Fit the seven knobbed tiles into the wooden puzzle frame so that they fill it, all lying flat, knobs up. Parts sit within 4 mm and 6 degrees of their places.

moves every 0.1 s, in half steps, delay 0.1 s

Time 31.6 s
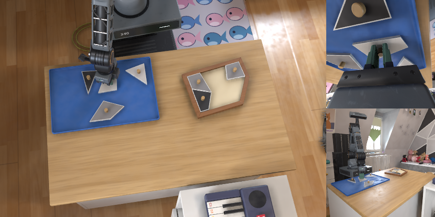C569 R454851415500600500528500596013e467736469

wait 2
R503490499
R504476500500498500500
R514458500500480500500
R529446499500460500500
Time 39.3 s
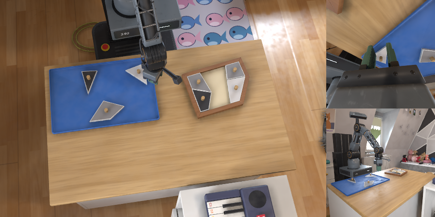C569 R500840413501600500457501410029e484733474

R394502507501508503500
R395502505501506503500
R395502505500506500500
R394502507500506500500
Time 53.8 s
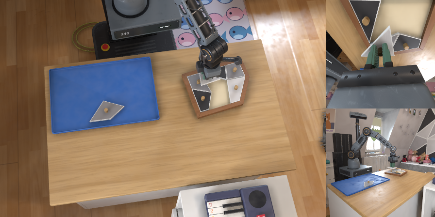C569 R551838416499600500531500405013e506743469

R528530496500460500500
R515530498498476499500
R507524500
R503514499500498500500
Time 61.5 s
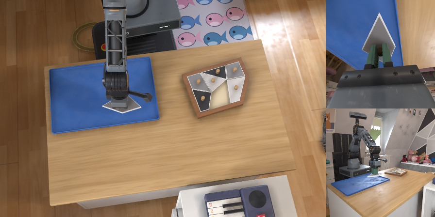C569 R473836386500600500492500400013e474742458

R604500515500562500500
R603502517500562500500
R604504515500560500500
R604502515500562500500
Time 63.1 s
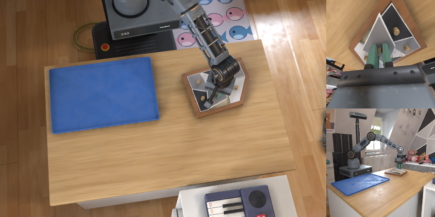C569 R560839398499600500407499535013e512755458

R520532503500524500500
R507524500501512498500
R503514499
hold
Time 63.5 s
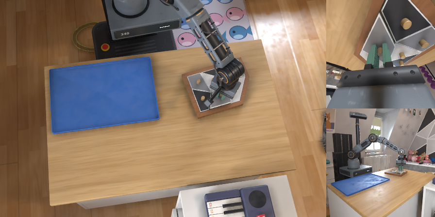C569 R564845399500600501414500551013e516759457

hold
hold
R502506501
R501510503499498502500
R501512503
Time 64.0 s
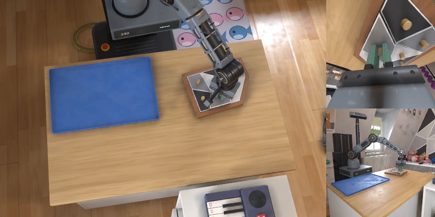C569 R564846399500600501414500551013e516759457

R502510501
R503510499
R503512499
R503512499
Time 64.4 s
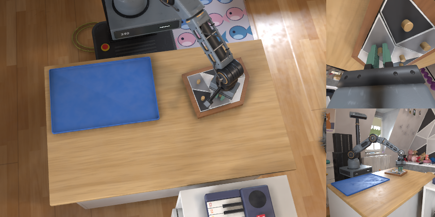C569 R564848399500600500413500550013e516760456

R501510498500500500516
hold
hold
R502504501
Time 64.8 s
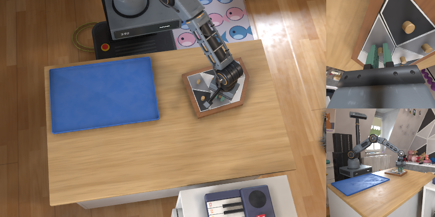C569 R564849399500600500413500550015e517760456

hold
hold
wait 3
R503490499
R503474499
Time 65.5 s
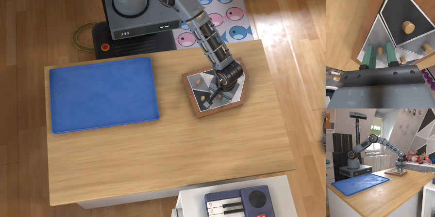C569 R563849399500600500413500550029e517760456

R501452503
R495436508500500500540
R486424519500500500540
R478420528500500500540
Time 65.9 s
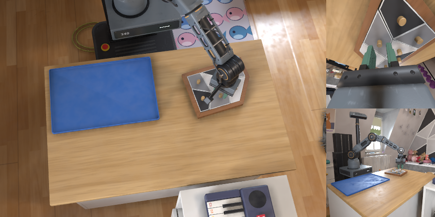C569 R563841400500600500413500550029e514755459

R472430534500500500540
R471446536502500501540
R476464530502500501540
R486478519502500501540
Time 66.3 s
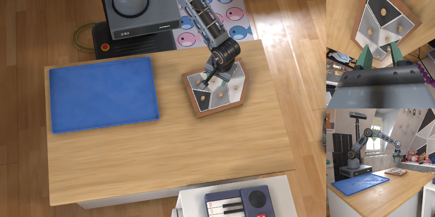C569 R557823407500600500413500550052e507744467

R494492510500500500533
hold
hold
hold
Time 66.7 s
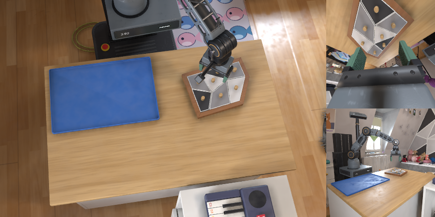C569 R554820410501600500413501550088e505741470

hold
hold
hold
hold
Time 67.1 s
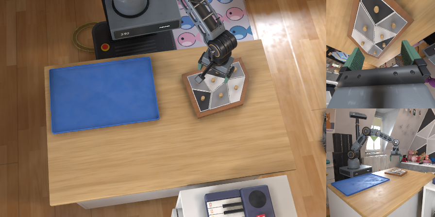C569 R554820410501600500413500550094e505741470

hold
hold
hold
hold
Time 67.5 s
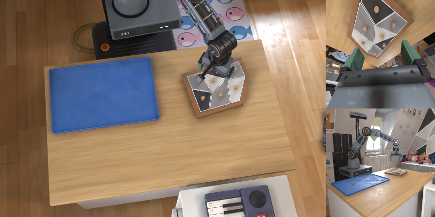C569 R554820410501600500413500550094e505741470

done
